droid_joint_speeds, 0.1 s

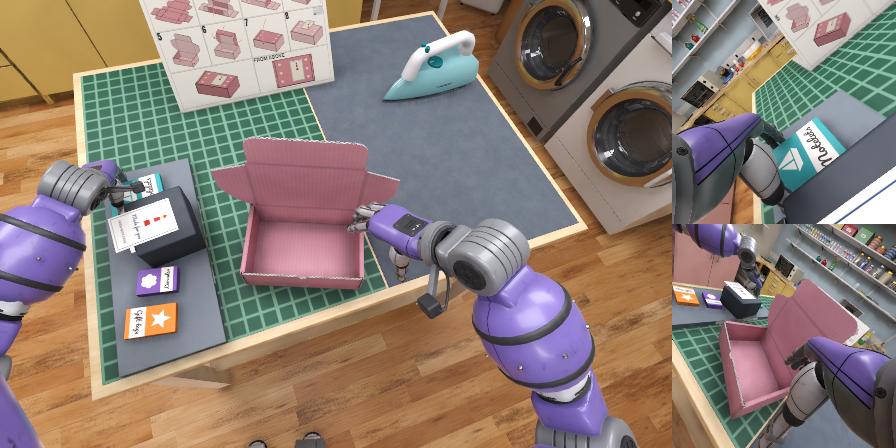R joints 32 58 2 127 71 -77 -1, 429 -254 161, 7 5 -100, 82 57 9, 96, tips 15 -12 123, 21 106 124, 4 106 125, -13 107 121. L joints 73 29 -46 71 22 -73 43, 653 246 34, -3 9 -100, -96 -27 0, 76, tips 15 -3 125, 24 -93 126, 6 -93 125, -10 -40 65. Torso joints 465. Base. Camera 222 -121 719, 43 -11 -90, -13 -99 6

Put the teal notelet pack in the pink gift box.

[0.00, 0.00, 0.00, 0.00, 0.00, 0.00, 0.00, 0.00, 0.000, 0.000, 0.000, 0.000, 0.000, 0.000, 0.000, 0.000, 0.000, 0.000, 0.000, 0.000, 0.00, 0.01, 0.01, 0.03, 0.00, -0.03, 0.00, 0.39, -0.001, -0.018, -0.006, -0.002, 0.014, -0.006, 0.000, 0.031, -0.002, 0.000, -0.001, -0.011, 0.000, 0.000, 0.000, 0.00]
